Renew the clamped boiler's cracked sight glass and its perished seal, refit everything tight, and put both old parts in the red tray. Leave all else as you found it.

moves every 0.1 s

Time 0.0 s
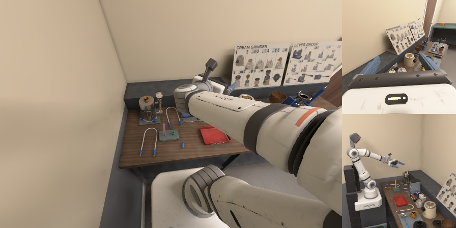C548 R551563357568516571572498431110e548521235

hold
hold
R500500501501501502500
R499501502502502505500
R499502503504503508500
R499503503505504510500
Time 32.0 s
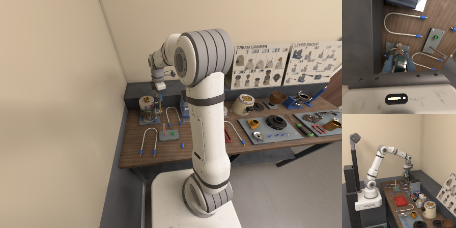C548 R482620391500600499547499412031e515524311

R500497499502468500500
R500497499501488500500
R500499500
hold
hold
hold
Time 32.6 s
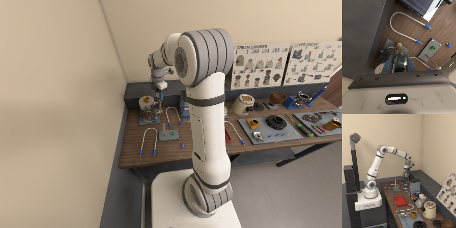C548 R482620391500600500563500423031e515524311

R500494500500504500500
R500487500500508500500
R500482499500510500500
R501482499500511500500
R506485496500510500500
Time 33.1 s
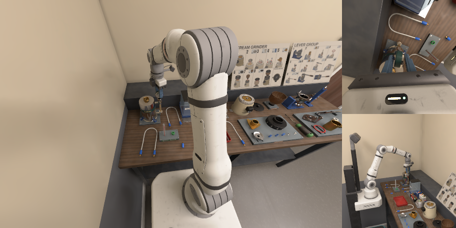C548 R482613391500600500552500414031e516523308

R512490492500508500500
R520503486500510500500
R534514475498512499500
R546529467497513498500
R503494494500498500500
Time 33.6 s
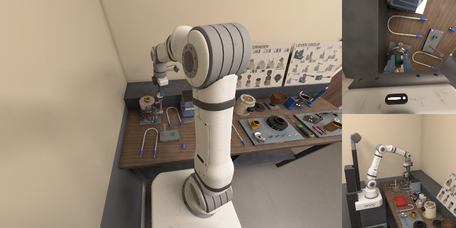C548 R485612390497600504537505407020e519521303

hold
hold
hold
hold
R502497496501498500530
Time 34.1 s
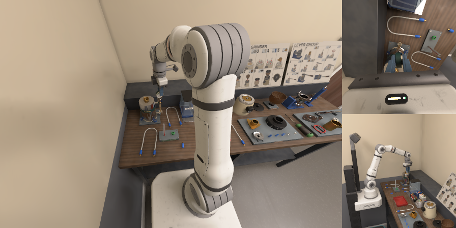C548 R484610391497600505539506408017e518521305

hold
hold
hold
hold
hold
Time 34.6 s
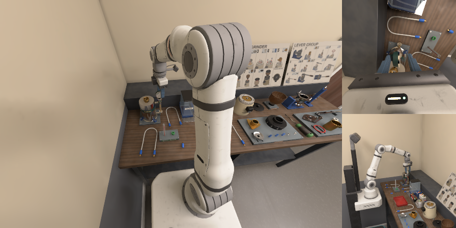C548 R484611390497600505539505408047e518521304

R499503500499500500500
R496512499498500499500
R494520499497500498500
R495520499
R498514499
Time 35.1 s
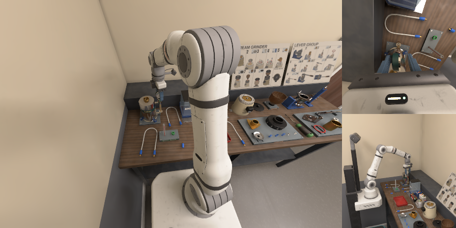C548 R482618390499600501539501408047e516523308

hold
hold
R500500500500500500460
R500500500500500500460
R500500500500500500460
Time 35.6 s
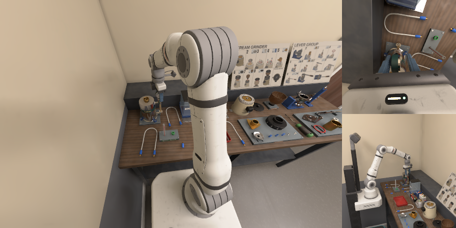C548 R482619390499600502539502408039e516523308

R500499500500500500460
R502499496500500500465
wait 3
R503499494499500499510
R503499494499500499508
hold
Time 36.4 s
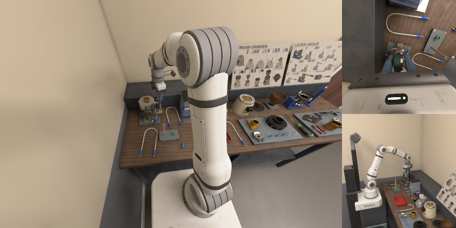C548 R482619391499600503540503408033e516523308

R502499495
R501500498
R501503499
R501504498
R501504498
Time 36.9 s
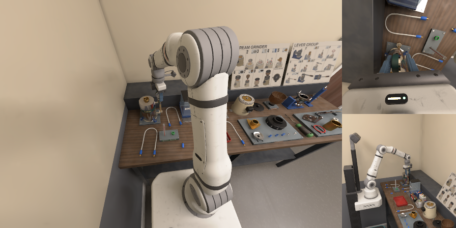C548 R482619390499600503540503408040e516523308

hold
hold
R500505500497500499503
R499506502495500498500
R499508502
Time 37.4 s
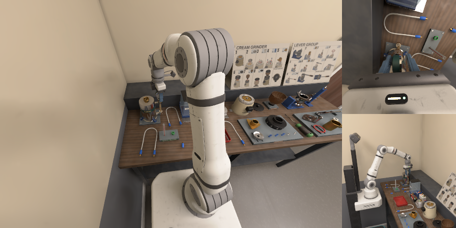C548 R482621391500600499540499408042e515524310

R499505501
R500500499
R500500500500500500460
R500500501500500500460
R500500500500500500460
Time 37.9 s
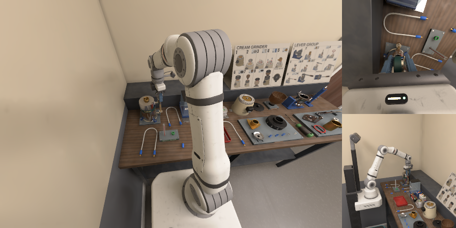C548 R482622391501600499540499408032e514525311

R500499499500500500466
hold
hold
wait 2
R501499498499493500500
R501499498500485500500
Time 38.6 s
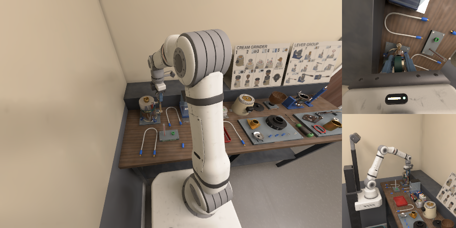C548 R482622391501600499546499411031e514525311

R501498498500481500500
R500498498499481500500
R500497498499480500500
R501497498500480500500
R501496498500480499500
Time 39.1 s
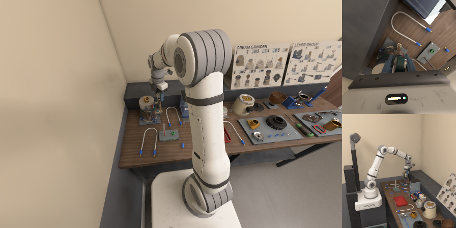C548 R482621391501600499572499431031e514525311

R501495498500480499500
R501494498500487500500
R501495499
R500497500
hold
hold
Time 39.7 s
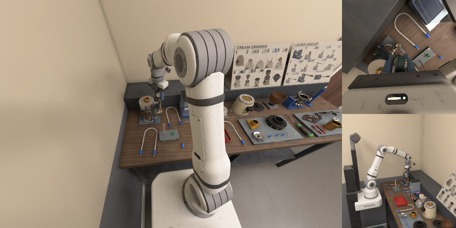C548 R482620391501600499582498443031e514524311

hold
R500486500
R501473499
R508469494500505500500
R517475489500511500500
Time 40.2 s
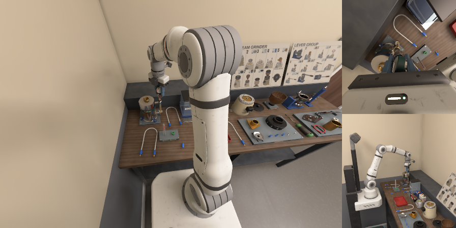C548 R484610389501600499579499438031e516522307

R528489482500515500500
R536505476500518500500
R536522476499519500500
R531535480499519500500
R523544486500519499500
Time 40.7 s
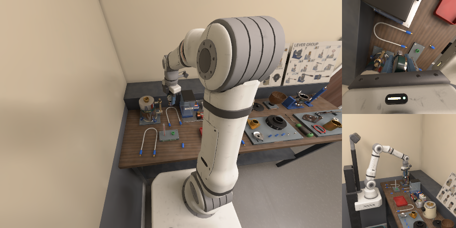C548 R501619378500600498553499415031e524518297

R518548489500518499500
R513550491500518500500
R510550494500519500500
R507549496500518500500
R504547498500517500500
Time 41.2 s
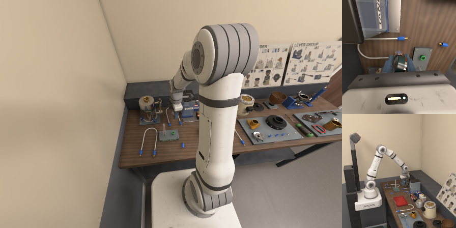C548 R507647374500600498522498402031e523522307

R502539499500514500500
R501529499500510500500
R500519499500505500500
R500513499500502500500
R500508500
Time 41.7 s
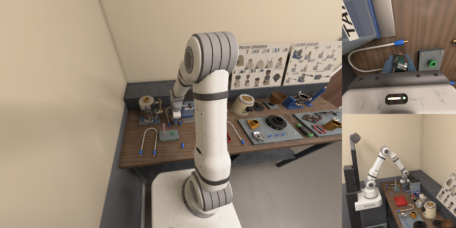C548 R507660374500600498509498400031e520527317

R500504500
R500501500
R500500500
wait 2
R500500500500500500519
hold
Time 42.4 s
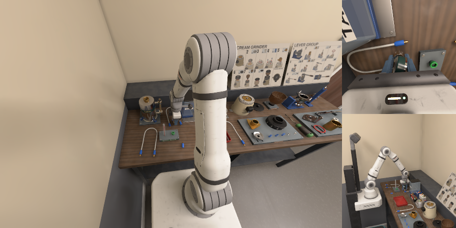C548 R507660374500600498509498400036e520527318

hold
hold
hold
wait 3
R500487500
R500473500
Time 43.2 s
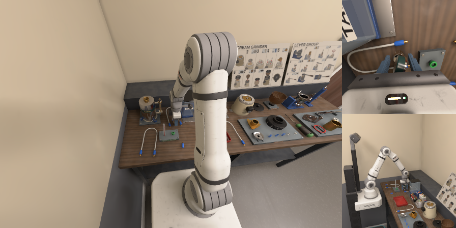C548 R507658374500600498509498400050e521526316

R500463499
R500460499501499500500
R501461501503494497500
R501462501506489493497
R500462502508487492500
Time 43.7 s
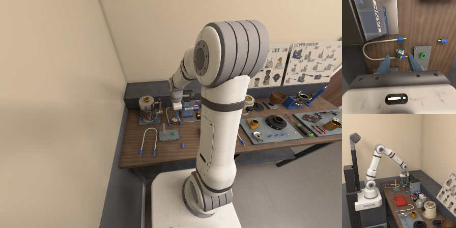C548 R507638374505600504517503402050e523519301

R499461503508486492500
R499460504508485491500
R497460505508485491496
R495460505508486492500
R494461506509486492500
